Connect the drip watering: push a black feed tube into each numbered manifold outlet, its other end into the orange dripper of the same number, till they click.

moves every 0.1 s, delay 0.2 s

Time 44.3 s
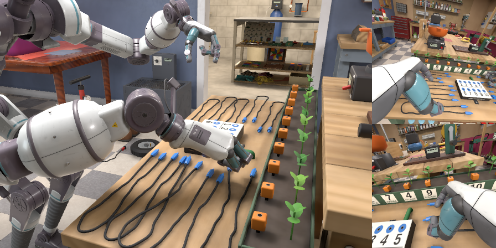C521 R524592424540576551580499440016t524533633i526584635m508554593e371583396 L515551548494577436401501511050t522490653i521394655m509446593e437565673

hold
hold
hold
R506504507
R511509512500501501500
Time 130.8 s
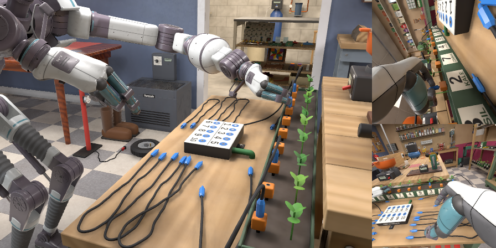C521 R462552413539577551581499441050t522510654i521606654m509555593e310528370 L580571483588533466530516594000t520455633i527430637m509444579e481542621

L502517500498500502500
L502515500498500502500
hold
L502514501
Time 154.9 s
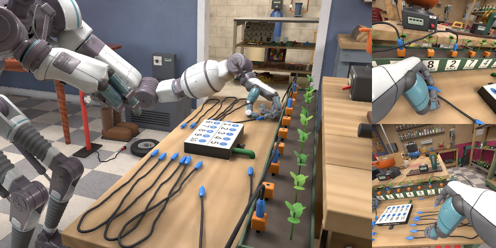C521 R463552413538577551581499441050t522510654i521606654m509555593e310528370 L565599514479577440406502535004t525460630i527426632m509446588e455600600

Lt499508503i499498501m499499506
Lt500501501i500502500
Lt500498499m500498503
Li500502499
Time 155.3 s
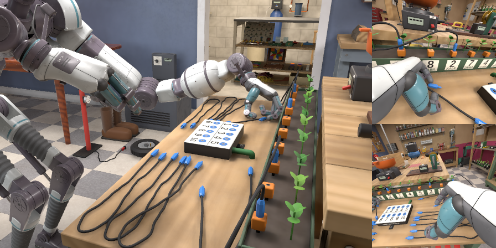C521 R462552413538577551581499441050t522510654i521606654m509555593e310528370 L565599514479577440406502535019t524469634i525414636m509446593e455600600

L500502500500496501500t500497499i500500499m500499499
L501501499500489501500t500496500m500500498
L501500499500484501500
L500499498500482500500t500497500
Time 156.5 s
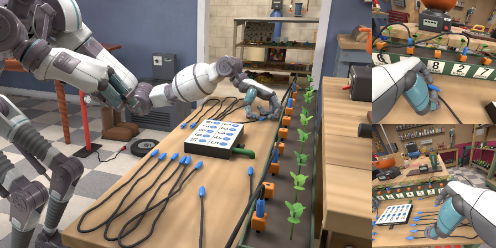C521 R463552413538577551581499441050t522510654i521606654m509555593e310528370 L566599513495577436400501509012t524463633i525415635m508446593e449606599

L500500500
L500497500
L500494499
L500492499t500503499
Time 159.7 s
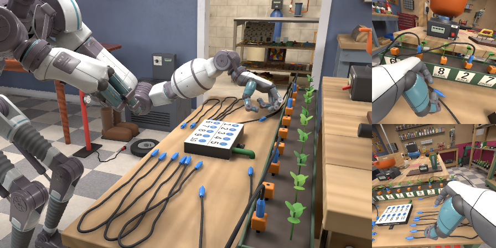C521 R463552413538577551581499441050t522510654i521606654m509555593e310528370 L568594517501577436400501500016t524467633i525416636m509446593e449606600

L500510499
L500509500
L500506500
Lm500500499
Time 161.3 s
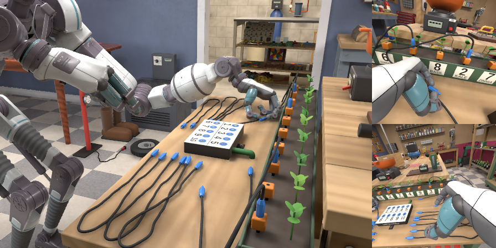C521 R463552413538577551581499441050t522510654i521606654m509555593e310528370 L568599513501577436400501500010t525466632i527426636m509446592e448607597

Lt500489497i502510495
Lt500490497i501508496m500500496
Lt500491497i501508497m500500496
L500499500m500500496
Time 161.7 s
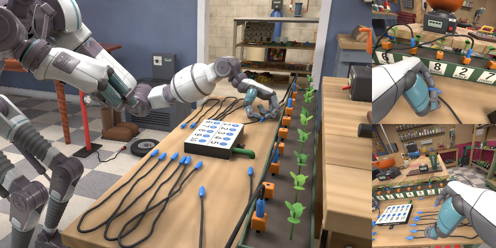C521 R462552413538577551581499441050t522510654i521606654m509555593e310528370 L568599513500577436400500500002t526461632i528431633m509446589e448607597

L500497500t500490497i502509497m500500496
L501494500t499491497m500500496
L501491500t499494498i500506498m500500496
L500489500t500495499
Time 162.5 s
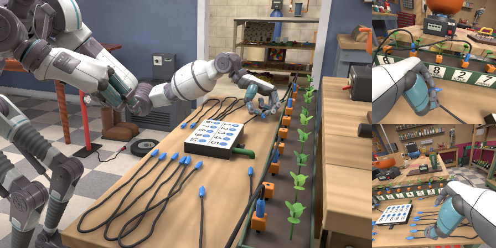C521 R463552413538577551581499441050t522510654i521606654m509555593e310528370 L568594513500577436400500500000t524460633i527432635m509445580e450605597

hold
hold
L498493498502503497500t500493497i501506497
L496486496504506493500
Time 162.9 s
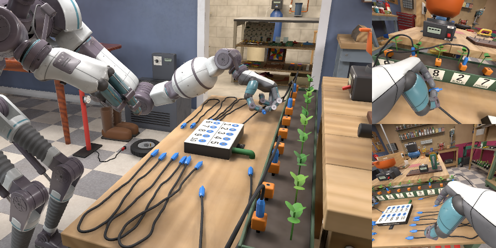C521 R463552413538577551581499441050t522510654i521606654m509555593e310528370 L568591513500577436400500500001t524460634i527433635m509445579e451604597

L494484494506508490500t501493497
L492487493508509489500
L492490492509510488500
L492492491508511488500
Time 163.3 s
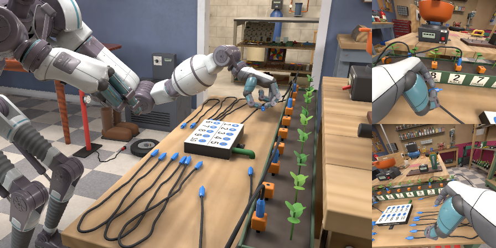C521 R463552413538577551581499441050t522510654i521606654m509555593e310528370 L566587512503580440401509507001t524460634i527432636m509445579e452603599

L492493492508511488500
L492494492508511488500
L492495492508511487500
L492495492508511487500
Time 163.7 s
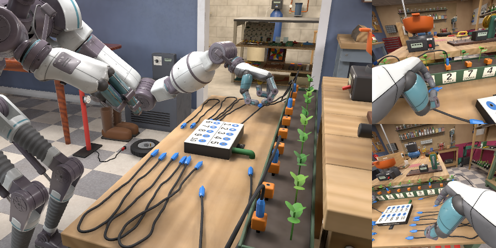C521 R463552413538577551581499441050t522510654i521606654m509555593e310528370 L563584509510586450406525524001t524460634i527432636m509445579e453601603

L492495492508511488500
L492495492508511488500
L492496492509511488500
L492496492508511488500
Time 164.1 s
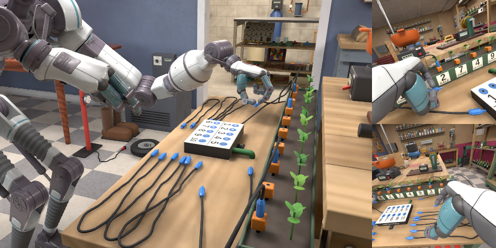C521 R463552413538577551581499441050t522510654i521606654m509555593e310528370 L560581505519589459418538543001t524460634i527432636m509445579e454599607

L492496492508511488500
L491497492508511488500
L491496492508510488500
L491497492508510487500
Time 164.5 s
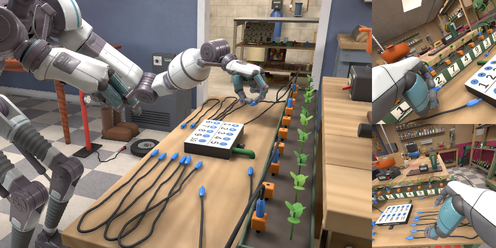C521 R463552413538577551581499441050t522510654i521606654m509555593e310528370 L557580502530589467434545560001t524460634i527432636m509445579e456596611

L490497492508511488500
L490498491509511488500
L490498492509511488500t501492497i501507496
L490497492508511488500t501493497
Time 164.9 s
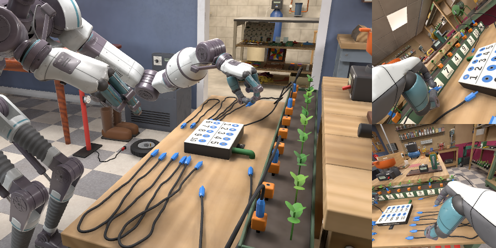C521 R463552413538577551581499441050t522510654i521606654m509555593e310528370 L554578499542586472453547575001t524460634i527432636m509445579e457594615

L490497492508511488500
L489499492508511488500
L488499492508511488500
L488498491508511488500
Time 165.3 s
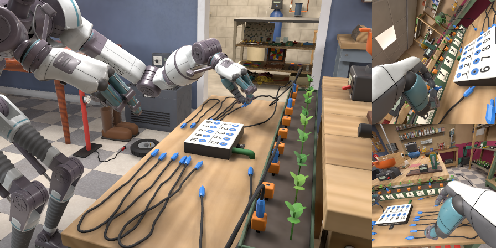C521 R463552413538577551581499441050t522510654i521606654m509555593e310528370 L550577496554580476475543587001t524460634i527432636m509445579e459590619

L489498491509511488500
L488499491509511488500
L487500491508511488500
L487500491508511488500
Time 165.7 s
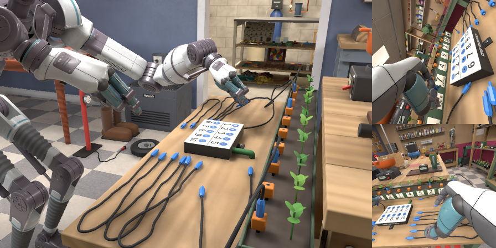C521 R463552413538577551581499441050t522510654i521606654m509555593e310528370 L545576492565572476496534594001t524460634i527432636m509445579e461586622

L487501491509511488500
L486502490509511488500
L486503487508511488500
L488505485508510489500
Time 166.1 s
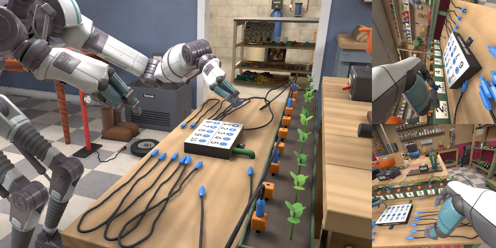C521 R463552413538577551581499441050t522510654i521606654m509555593e310528370 L540575488574562474517520596001t524460634i527432636m509445579e462582624

L496511484505506493500
L505514484502503497500
L507511490
L503503496
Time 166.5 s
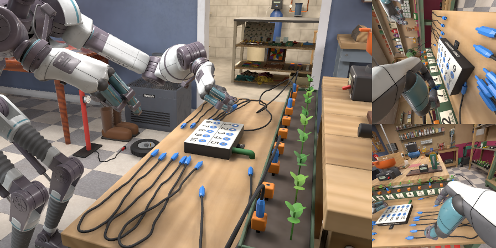C521 R463552413538577551581499441050t522510654i521606654m509555593e310528370 L536577482579553470531506595001t524460634i527432636m509445579e464580623

hold
hold
hold
hold
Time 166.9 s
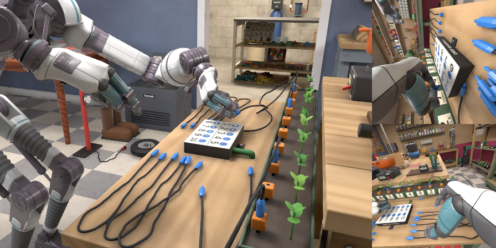C521 R463552413538577551581499441050t522510654i521606654m509555593e310528370 L538580479579553470532505594001t524460634i527432636m509445579e465581621

L501502501504503499500
L501503502508506498500
L501502503510507497500
L501503502510507497500t501491496i502509495
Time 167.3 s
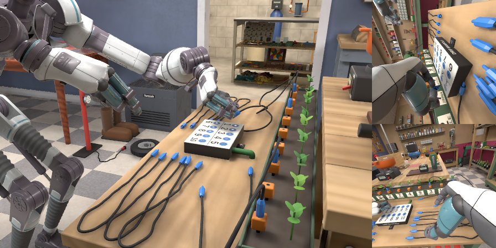C521 R463552413538577551581499441050t522510654i521606654m509555593e310528370 L538581479579553470535501594001t524460634i527432636m509445579e466579621

L502503502510507497500t501492496i502507496
L502503502509506498500t500493497
L501501501505504499500t501492497i501507496
L500500501502502500500t500493497
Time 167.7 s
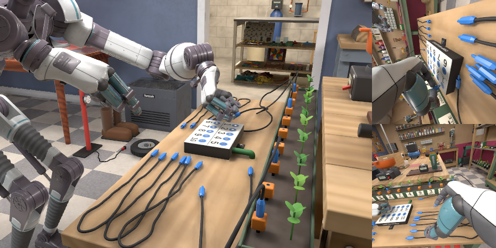C521 R463552413538577551581499441050t522510654i521606654m509555593e310528370 L538582480579554469544486589001t525460634i528433636m509445579e470573621

hold
L500500500
Lt501493497
hold
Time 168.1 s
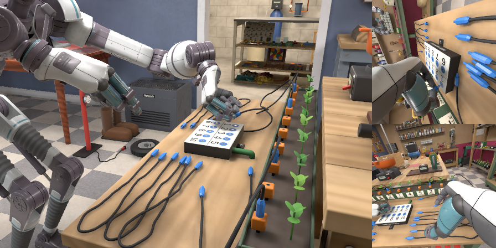C521 R463552413538577551581499441050t522510654i521606654m509555593e310528370 L538582481578554469546483587001t524460634i528433636m509445579e471570621

L501500499501500501500
L503501496502500503500
L504502494503500505500
L504503494504501506500
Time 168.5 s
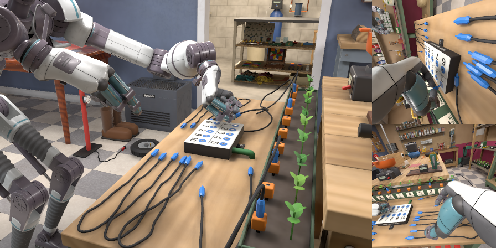C521 R463552413538577551581499441050t522510654i521606654m509555593e310528370 L539582480577556469547483587001t524460634i528433636m509445579e471570620

L503501496503501504500
L501500498501500502500
hold
hold
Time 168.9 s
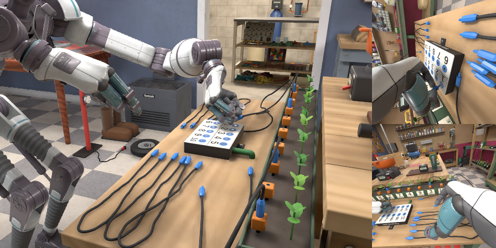C521 R463552413538577551581499441050t522510654i521606654m509555593e310528370 L540584478573562471548482586001t525460634i528433636m509445579e474568616

hold
L499502501499500498500
L498503501498500496500
L499504501
L499504500
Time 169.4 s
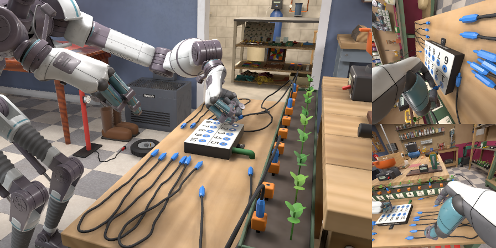C521 R463552413538577551581499441050t522510654i521606654m509555593e310528370 L540584478574561471548483586001t525460634i528433636m509445579e473568616

L500503499
L500502499
L499500499
L498500498
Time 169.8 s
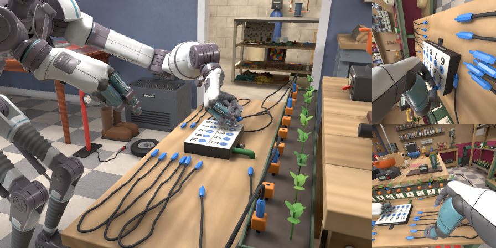C521 R463552413538577551581499441050t522510654i521606654m509555593e310528370 L540585478575559471548482586001t525460634i528433636m509445579e472570617

L498500497
L499500497
L499500497
L499500497
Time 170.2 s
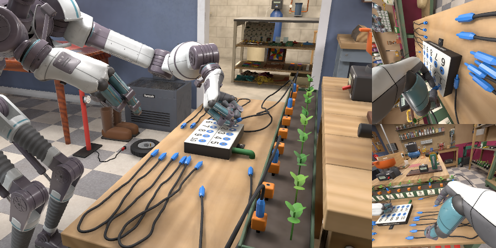C521 R463552413538577551581499441050t522510654i521606654m509555593e310528370 L539586477575559471548482586001t525460634i528433636m509445579e472570616

hold
hold
hold
L499498500
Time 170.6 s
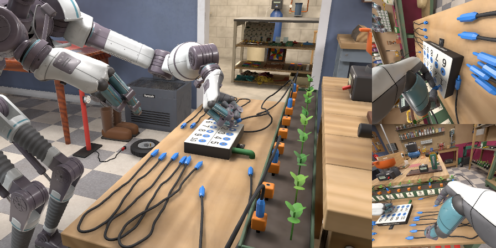C521 R463552413538577551581499441050t522510654i521606654m509555593e310528370 L539586476575559471548482586001t525460634i528433636m509445579e473570616

L500496500
L503497502501501501500
L506499505502501502500
Le503493502
hold
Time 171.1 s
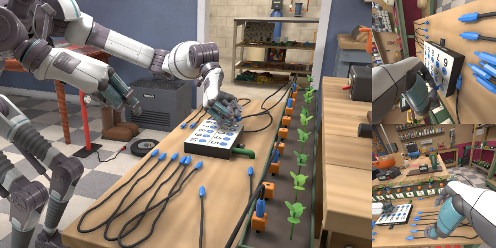C521 R463552413538577551581499441050t522510654i521606654m509555593e310528370 L539585477575560471548482586001t525460634i528433636m509445579e473569615

hold
L500499500
hold
L500499500497500497500
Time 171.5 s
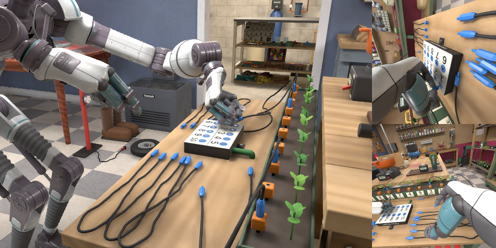C521 R463552413538577551581499441050t522510654i521606654m509555593e310528370 L540585478574561471549482586001t525460634i528433636m509445579e474568616

L500499500494499493500
L499500500492499491500t501492496i501508495
L499499499492499491500
L500500499492499491500
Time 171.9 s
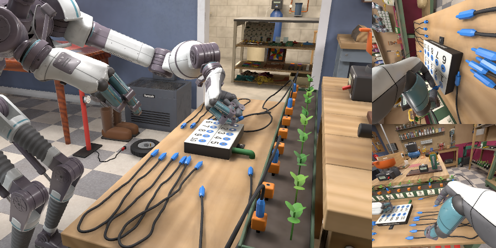C521 R463552413538577551581499441050t522510654i521606654m509555593e310528370 L540584478577556469547483587001t525460634i528433636m509445579e472570618

L500499499492500490500t500492497i501507496
L500500500492500490500i502508496
L500499500492499491500i501507496
L499500500492499491500t501491496i502509495
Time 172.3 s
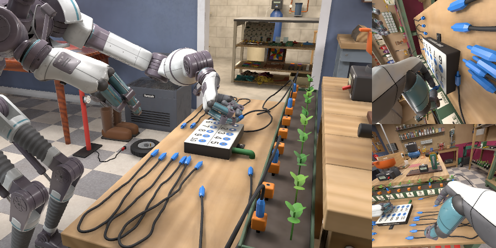C521 R463552413538577551581499441050t522510654i521606654m509555593e310528370 L541583477584542464544488589001t525460634i527433636m509445579e468576622

L500499499492499491500t501489495i502510494
L500500499492499491500t501491496i502508495
L500500499493499491500
L500500500496499494500t501490496i501509495
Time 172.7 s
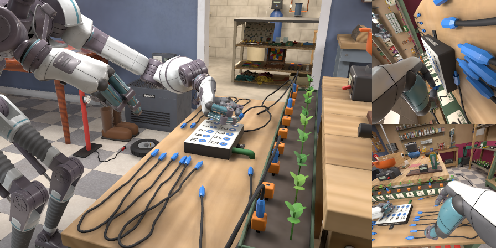C521 R463552413538577551581499441050t522510654i521606654m509555593e310528370 L541582477588526461542493591001t524460634i528433636m509445579e462583624

L500500500498500497500t501491496i501508495
Lt501492497i501507496
hold
hold
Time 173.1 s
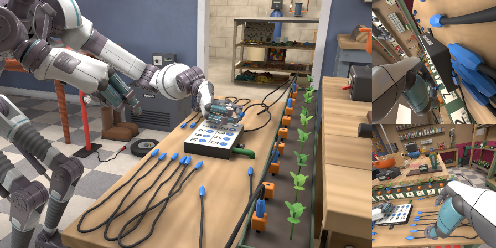C521 R463552413538577551581499441050t522510654i521606654m509555593e310528370 L541581477591516461541495591001t524460634i528433636m509445579e458589623

L500501499501499503500
L500503499502498506500
L500503499502498507500
L500504499501499507500
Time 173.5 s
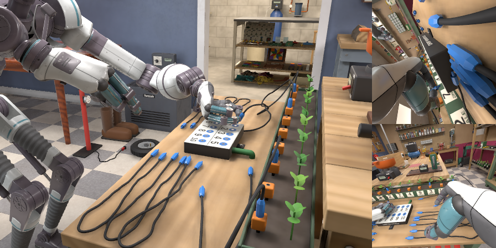C521 R463552413538577551581499441050t522510654i521606654m509555593e310528370 L541582477590517461540496591001t524460634i528433636m509445579e458589623

L500502499501499505500
L500501500
hold
hold
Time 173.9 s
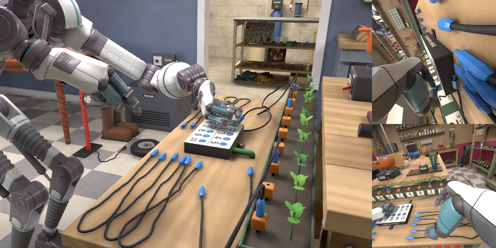C521 R463552413538577551581499441050t522510654i521606654m509555593e310528370 L541584476589526463539497592001t524460634i528433636m509445579e459588621

L500501501
L500503501
L499504501
L499503501
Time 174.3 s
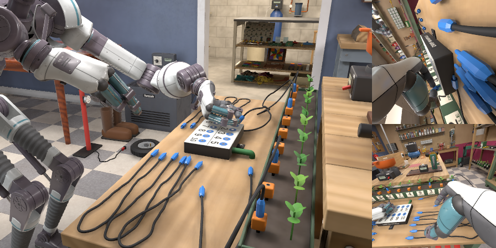C521 R463552413538577551581499441050t522510654i521606654m509555593e310528370 L541584477589527464538497592001t524460634i528433636m509445579e459588621

L500502501
hold
Lt501492496i501507496
Lt501494497i501506497
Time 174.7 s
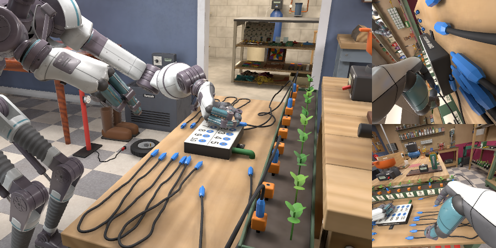C521 R463552413538577551581499441050t522510654i521606654m509555593e310528370 L541585477589527464538497592000t524457633i528435635m509445579e459589622

Lt501494498i501506498
Lt501494498
Lt501495499
Lt501493498i501506497
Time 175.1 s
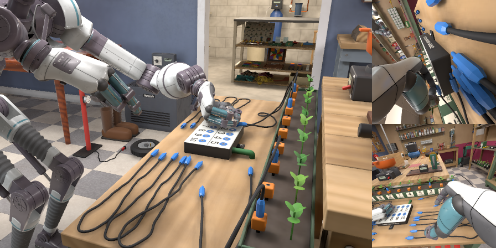C521 R463552413538577551581499441050t522510654i521606654m509555593e310528370 L541585477589527464538497592000t524453632i529438634m509445579e459589622

L500498500t501494498i500504497
L499493501t501502500i499495500m500501505
L499490502499500501500t500511502i497483501m500502509
L499491501498499502500t500514501i497480501m500501513
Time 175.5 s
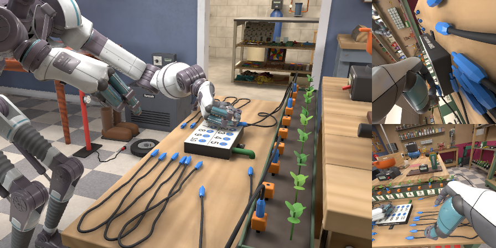C521 R463552413538577551581499441050t522510654i521606654m509555593e310528370 L541584477589527464538497592000t524453632i528438634m509445579e459589622

L499494501496497504500i498485501
L499494502494495507500
L499493503492493509500
L498492503491491511500
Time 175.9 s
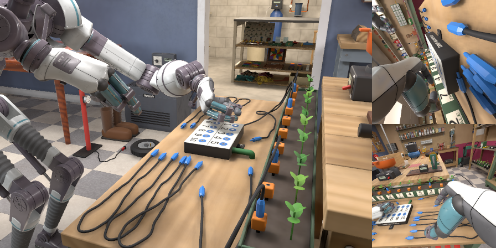C521 R463552413538577551581499441050t522510654i521606654m509555593e310528370 L540581478589530465536503593014t524466633i526417635m509446593e458589622

L499493503490490512500
L499493503490490512500
L499495504490491512500
L499495505490491512500
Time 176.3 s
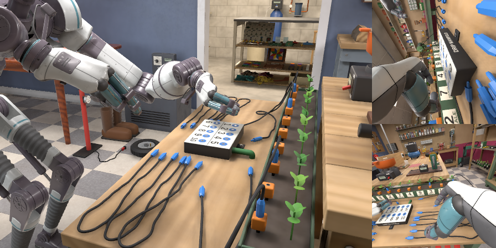C521 R463552413538577551581499441050t522510654i521606654m509555593e310528370 L540578479587540471522521595015t524467633i526417635m509446593e453598616

L499495505490490512500
L498495504490490512500
L498496504490490512500e482520473
L499496504490490512500
